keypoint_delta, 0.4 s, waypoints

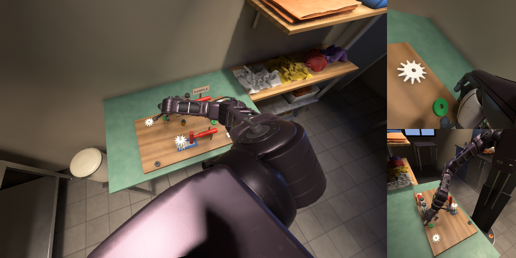R -165 655 441, -1 100 -2, -52 1 85, 33, tips 13 8 92, 12 70 92, 5 36 62, -9 33 55, -18 34 49. Base. Head -39 62. Camera 712, 0 88 47, 100 0 0

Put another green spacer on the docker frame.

R498514501501500499501498510t500500500i500499500m500500500r500500500l500500500 B500500500
